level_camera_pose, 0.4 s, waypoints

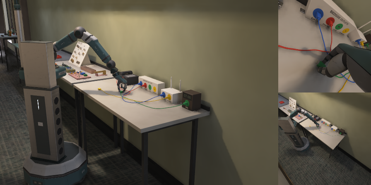R -152 666 2254, -16 99 -2, 98 16 -12, 5, tips 15 33 124, 15 64 125, 7 44 67. Base. Camera 683, 0 29 96, 100 0 0
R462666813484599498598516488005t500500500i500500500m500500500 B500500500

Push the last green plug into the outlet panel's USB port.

R464667813489598514592516465000t500504499i501497500m500500501
